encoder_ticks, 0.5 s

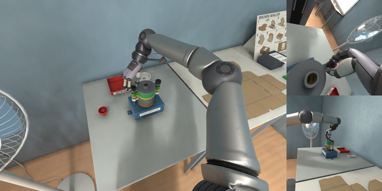R joints 110 40 67 65 -35 -89 -91, 527 -150 174, 0 0 -100, -37 93 0, 19, tips 13 23 104, 20 55 105, 4 54 105, -8 36 47. Torso joints 629. Base. Head -22 48. Camera 125 -31 581, 62 -26 -74, -38 -92 0
3302,2498,2810,2782,1651,1038,1007,19,13,23,104,20,55,105,4,54,105,-8,36,47,629,0,0,2048,1793,2590

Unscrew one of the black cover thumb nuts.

3302,2497,2810,2780,1653,1037,1005,5,13,28,103,20,51,104,5,51,104,-8,35,48,629,0,0,2048,1795,2590
